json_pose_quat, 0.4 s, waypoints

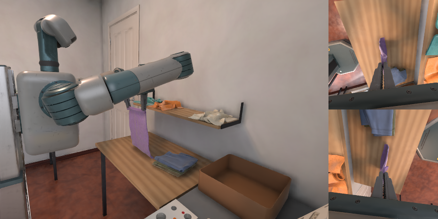R 561 97 367, 17 26 -95, -98 0 -18, 3. L 558 307 352, 16 -26 -95, 99 0 17, 5. Base. Camera -13 -791 564, 64 75 -19, 77 -64 4
{"right": {"position": [0.561, 0.097, 0.367], "rotation": [0.155, -0.705, 0.691, 0.032], "gripper": 0.003}, "left": {"position": [0.558, 0.307, 0.352], "rotation": [0.153, 0.708, 0.689, -0.035], "gripper": 0.005}, "base": [0.000, 0.000, 0.000]}

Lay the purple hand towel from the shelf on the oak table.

{"right": {"position": [0.459, 0.096, 0.282], "rotation": [0.151, -0.705, 0.692, 0.031], "gripper": 0.004}, "left": {"position": [0.456, 0.308, 0.267], "rotation": [0.149, 0.707, 0.690, -0.037], "gripper": 0.004}}
